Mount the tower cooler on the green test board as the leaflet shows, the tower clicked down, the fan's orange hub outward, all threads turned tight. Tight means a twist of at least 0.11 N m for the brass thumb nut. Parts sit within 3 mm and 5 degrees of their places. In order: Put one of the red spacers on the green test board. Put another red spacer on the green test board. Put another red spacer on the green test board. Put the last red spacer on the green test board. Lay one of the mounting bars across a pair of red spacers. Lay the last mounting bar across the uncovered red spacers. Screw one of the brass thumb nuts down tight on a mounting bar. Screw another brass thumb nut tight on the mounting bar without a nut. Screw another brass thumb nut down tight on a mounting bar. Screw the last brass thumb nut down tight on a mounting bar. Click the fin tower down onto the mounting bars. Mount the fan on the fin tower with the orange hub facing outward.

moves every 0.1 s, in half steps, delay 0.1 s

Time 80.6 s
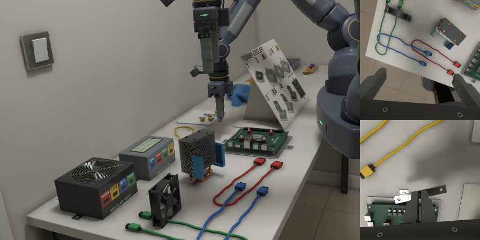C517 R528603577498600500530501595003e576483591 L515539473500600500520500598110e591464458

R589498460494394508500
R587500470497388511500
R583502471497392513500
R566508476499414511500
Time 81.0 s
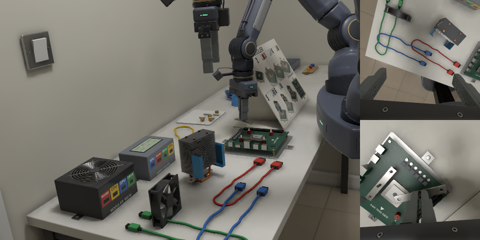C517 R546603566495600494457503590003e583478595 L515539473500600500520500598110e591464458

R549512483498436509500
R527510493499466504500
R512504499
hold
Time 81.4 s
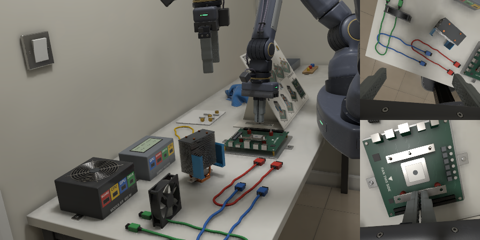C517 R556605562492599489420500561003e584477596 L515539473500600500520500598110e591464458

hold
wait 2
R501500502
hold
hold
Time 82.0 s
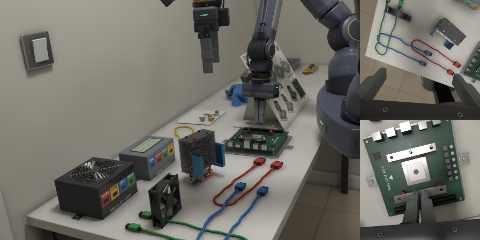C517 R556605562492599489420500561003e584478596 L515539473500600500520500598110e591464458

hold
R502502501
R501506502
R501510502
R502510499
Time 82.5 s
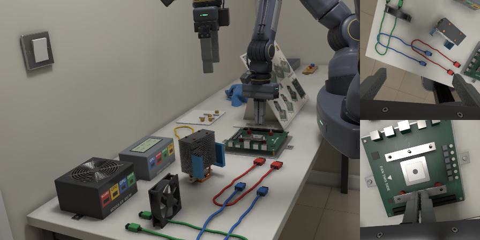C517 R556607563492599489420500561003e583478596 L515539473500600500520500598110e591464458

R502510499
R502510501
R502510501
R502510499
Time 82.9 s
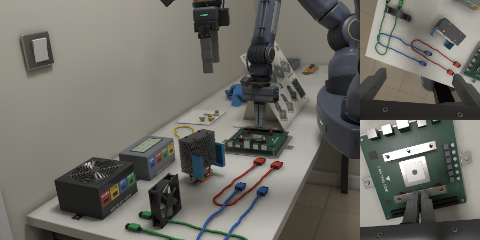C517 R556609563492599489420500561003e581479594 L515539473500600500520500598110e591464458

R502510499
R502510501
R502506501
hold
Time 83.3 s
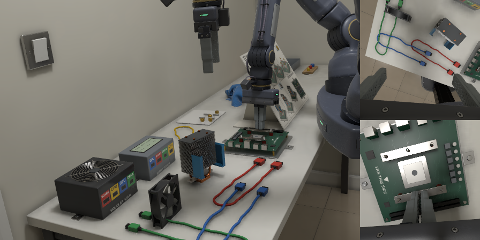C517 R556611563492599489420500561003e579480592 L515539473500600500520500598110e591464458

R502498499
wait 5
R501500502500500500510
hold
hold
hold
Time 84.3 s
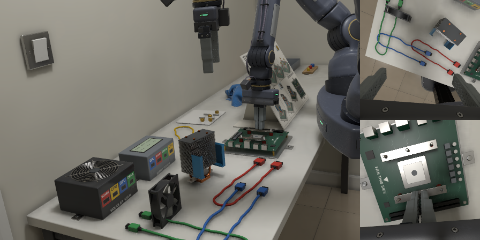C517 R556611563492599489420500561003e579481593 L515539473500600500520500598110e591464458

hold
hold
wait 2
R502482499501500502511
R498468501
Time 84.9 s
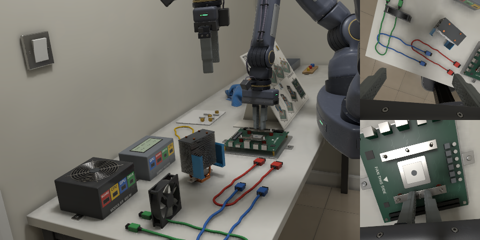C517 R556611563492599490420500561013e579481593 L515539473500600500520500598110e591464458

R480466503504498499500
R456478508505500495500
R424490510509500494500
R401500518510498491500
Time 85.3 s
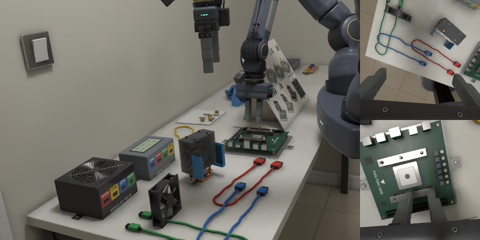C517 R550605564494600492420500561024e582479597 L515539473500600500520500598110e591464458

R399504533511486493500
R405504557509472494500
R425506584508452498500
R444506606504438499500
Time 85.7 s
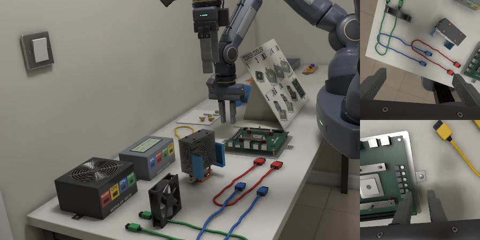C517 R529606572500600499413501549024e574489602 L515539473500600500520500598110e591464458

R459506617502428501500
R465506617501426502500
R466506619501424502500
R465506617500424500500
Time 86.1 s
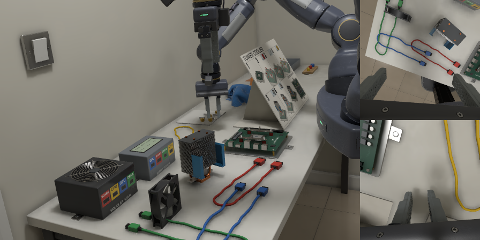C517 R520608596500600500400500500024e575497617 L515539473500600500520500598110e591464458

R464506613500426500500
R468506606500432500500
R477504577501450502500
R485502552501466502500
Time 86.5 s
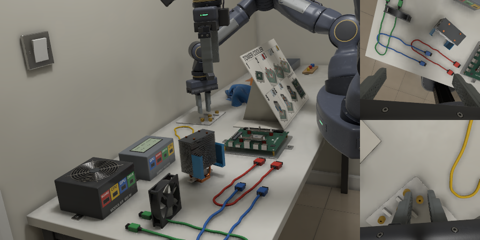C517 R513609619501600500412500452024e578507629 L515539473500600500520500598110e591464458

R494500522501482502500
hold
hold
hold
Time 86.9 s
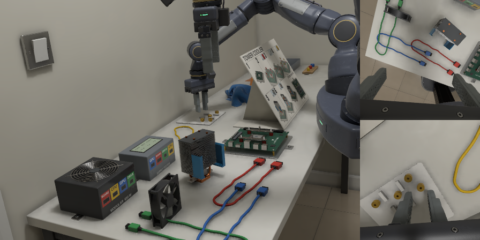C517 R511609624500600500418500443024e578510632 L515539473500600500520500598110e591464458

hold
R501498498
hold
R501498498
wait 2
R500516500
R499536498
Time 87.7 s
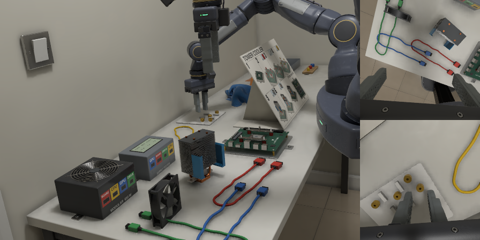C517 R511609623500600500418500443024e578510631 L515539473500600500520500598110e591464458

R501548498
R501544498
R502528499
hold
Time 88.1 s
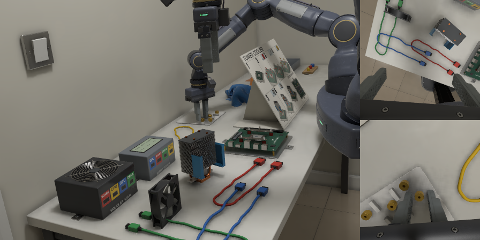C517 R511619623500600500418500443024e576515632 L515539473500600500520500598110e591464458

hold
R502498499500500500485
hold
hold
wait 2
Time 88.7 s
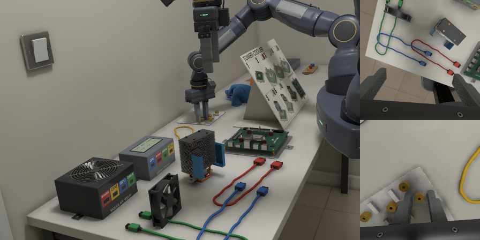C517 R511619623500600500418500443020e575516632 L515539473500600500520500598110e591464458

hold
hold
R502498499500500500494
R502498499500500500504
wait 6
R502482499
R501462498
R502438493500498500500
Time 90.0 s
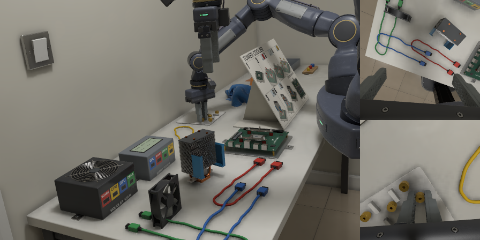C517 R511618623500600500418500443014e576515632 L515539473500600500520500598110e591464458

R507426481500494500500
R517438454500486500500
R525466423500478500500e507468486
R531486399500470500500e497478480
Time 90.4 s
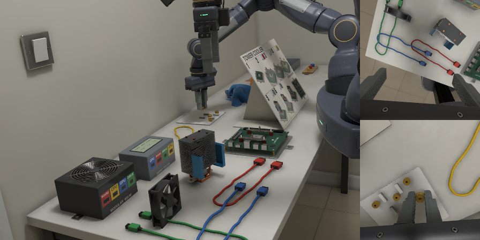C517 R513605619500600500421500439014e579506630 L515539473500600500520500598110e591464458

R535496385500466500500
R537498376500464500500
R539498377500464500500
R546498380500464500500
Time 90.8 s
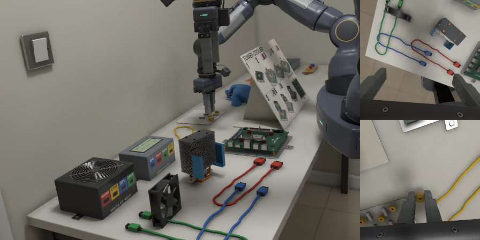C517 R519604596500600500437500422014e578501624 L515539473500600500520500598110e591464458

R555500382500464500500
R569500388500464500500
R579498394498464499500
R582498403498464499500
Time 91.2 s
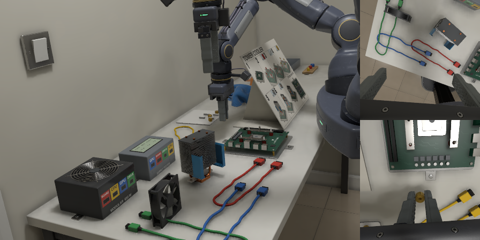C517 R530604571499600501460500408014e574497615 L515539473500600500520500598110e591464458

R584498403500464500500e484492457
R581500410500466500500e481494451
R577502415500468500500e480496447
R558508437499476498500
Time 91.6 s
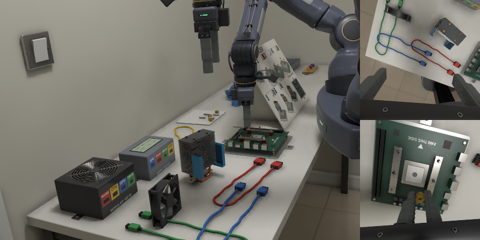C517 R547604551499600500484500401014e571494605 L515539473500600500520500598110e591464458

R537514459499486498500
R518510481498494501500
hold
R502498501500500500500
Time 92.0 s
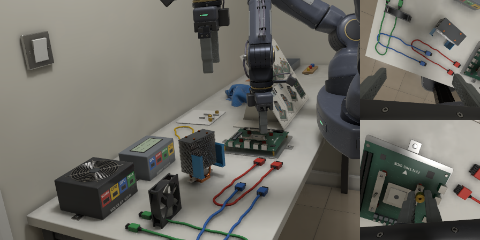C517 R555606541500600500496500400014e568495598 L515539473500600500520500598110e591464458

hold
hold
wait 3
R501500504
hold
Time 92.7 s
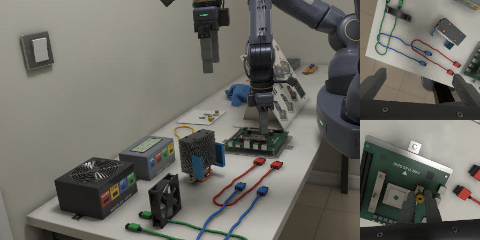C517 R556606541500600500496500400014e568495598 L515539473500600500520500598110e591464458

hold
hold
R502502501
R502506499
R502510499
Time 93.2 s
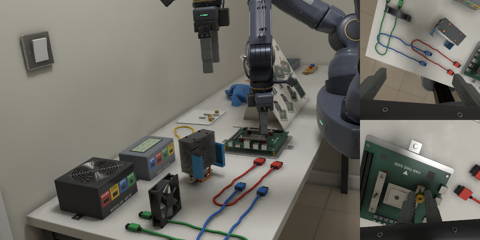C517 R555607542500600500496500400014e568495598 L515539473500600500520500598110e591464458

R502510499
R502510501
R502512501
R502512501
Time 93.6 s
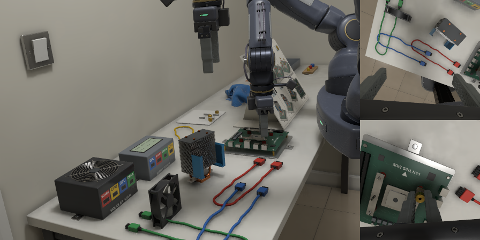C517 R555609542500600500496500400014e567496597 L515539473500600500520500598110e591464458

R502510501
hold
hold
R501500502500550500500
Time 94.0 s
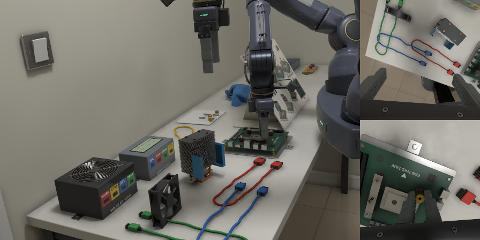C517 R556611541500600500497500400014e566497597 L515539473500600500520500598110e591464458

R501500502500598500500
R501500502500624500500
R501500502501626502500
R501500502501626502500
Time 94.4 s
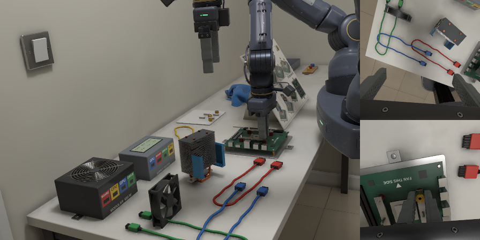C517 R556611541500600500435500424014e567494593 L515539473500600500520500598110e591464458

R501500502500626500500
R501500502500624500500
R501500502500624500500
R501500502500626500500
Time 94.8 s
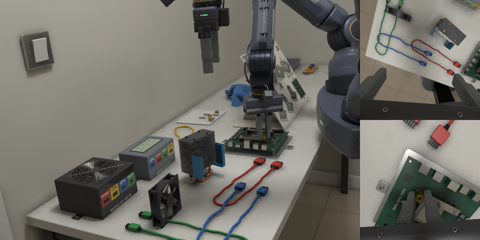C517 R556611541500600500400500502014e570488585 L515539473500600500520500598110e591464458

R501500502500626500500e514482461
R501500502500624500500
R501500502500624500500
R501500502500626500500
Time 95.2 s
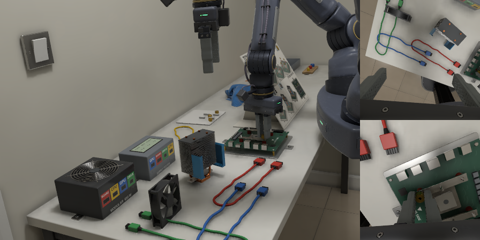C517 R555611541500600500440500580014e573484577 L515539473500600500520500598110e591464458

R501500502500622500500
R501500502500624500500
R501500502500626500500
R501500502500628500500
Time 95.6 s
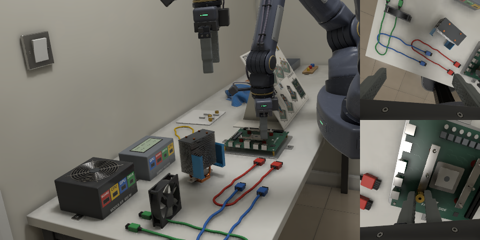C517 R555611541500600500525500597014e578481567 L515539473500600500520500598110e591464458

R501500502500624500500
R501500502500626500500
R501500502500626500500
R501500502500626500500e518500458
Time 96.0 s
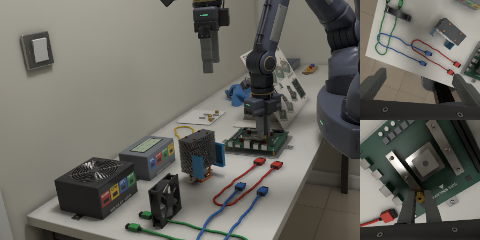C517 R555611542500600499591500541014e582480557 L515539473500600500520500598110e591464458

R501500502502624499500
R501500502502626499500
R501498502501616502510
R501498502501574502509
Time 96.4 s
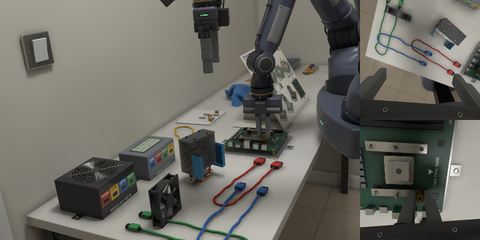C517 R556611542501600500590499455014e586480548 L515539473500600500520500598110e591464458

hold
hold
R502500501500500500500
hold
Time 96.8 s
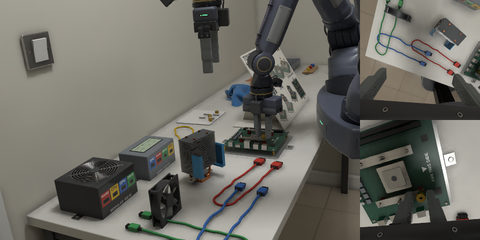C517 R555611542500600500577500436023e588481544 L515539473500600500520500598110e591464458

R504500501500492500500
R502498501500450500500e490496523
R502498501500404500500
R501500502500380500500
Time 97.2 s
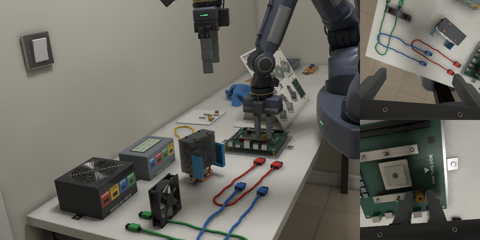C517 R555611542500600500590500455023e587480546 L515539473500600500520500598110e591464458

R502500499500376500500
R502498499500378500500
R502498501500374500500
R503498503500376500500e477504552
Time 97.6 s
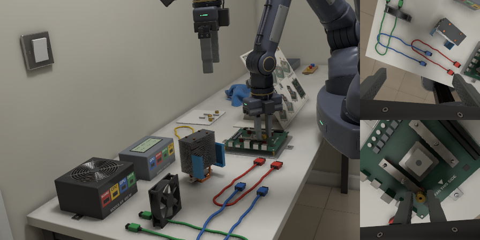C517 R555611541500600500591500542023e583480554 L515539473500600500520500598110e591464458

R502500501500376500500
R502500501500378500500
R502498501500378500500
R502498501500378500500
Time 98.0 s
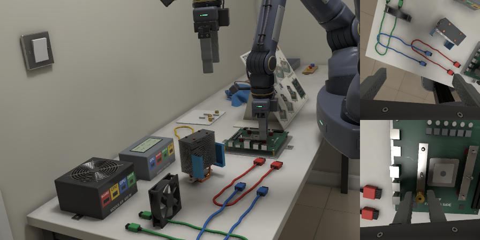C517 R555611542500600500524500597023e579481564 L515539473500600500520500598110e591464458

R502500501500376500500
R502500501500376500500
R502500501500374500500
R500498500500376500500
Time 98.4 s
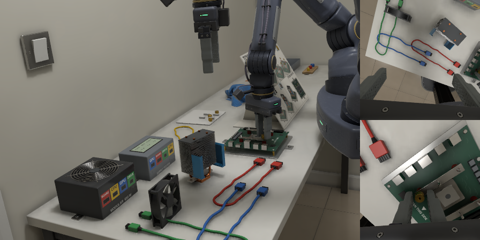C517 R555611542500600500440500580023e575483574 L515539473500600500520500598110e591464458

R500498500500374500500
R502500501500378500500
R502500501500378500500
R502500501500378500500
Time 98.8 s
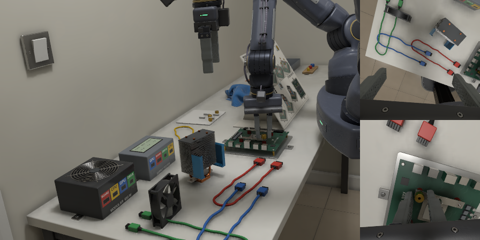C517 R555611542500600500400500502023e571487583 L515539473500600500520500598110e591464458

R502498501500376500500
R502500501500374500500
R502500501500378500500
R502500499500376500500
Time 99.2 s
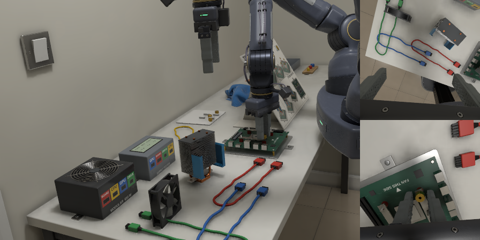C517 R555611542500600500435500424023e568493591 L515539473500600500520500598110e591464458

R502498499500384500487e488528532
R502498501500424500500
R502498501498470501500
hold
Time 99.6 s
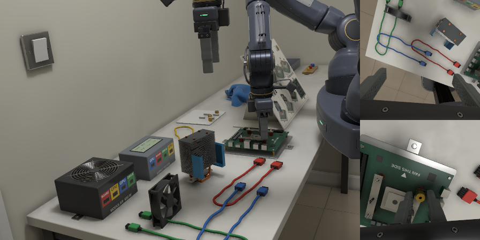C517 R555611542500600500496500400016e566498597 L515539473500600500520500598110e591464458

R502500501
hold
R502500501500510500495
R502500501500550500500
R502500501500596500500
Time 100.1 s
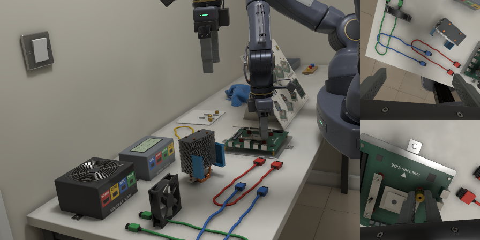C517 R555611541500600500495500400014e566498597 L515539473500600500520500598110e591464458

R502500501500618500500
R502500501502624499500
R502500501502624499500
R502500501500626500500
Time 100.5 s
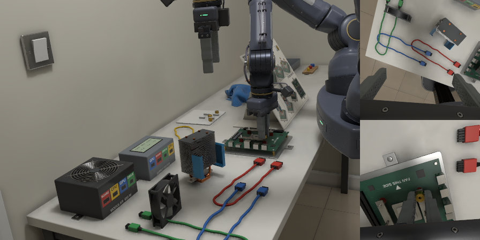C517 R555611542500600500428500431014e568493592 L515539473500600500520500598110e591464458

R502500501500624500500e512480468
R502500499500624500504
R500500500500626500500
R500500500500624500500
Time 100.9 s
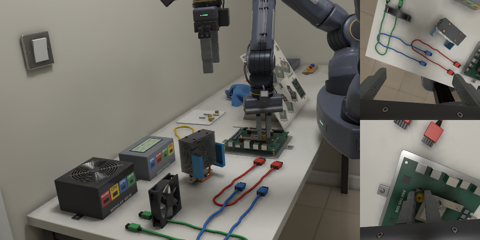C517 R556611542500600500401500515014e571488584 L515539473500600500520500598110e591464458

R500500500500626500500
R500500500500624500500
R500500500501624502500
R501498502501622502500
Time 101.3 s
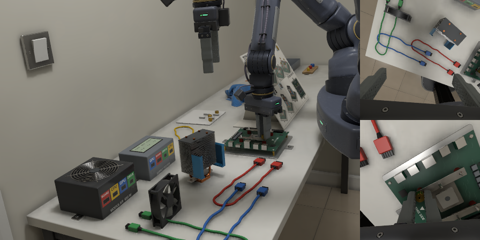C517 R556611542500600500450501586014e574483575 L515539473500600500520500598110e591464458

R501498502500626500500
R501498502500626500500
R501498502500628500500
R501498502500626500500e518494458
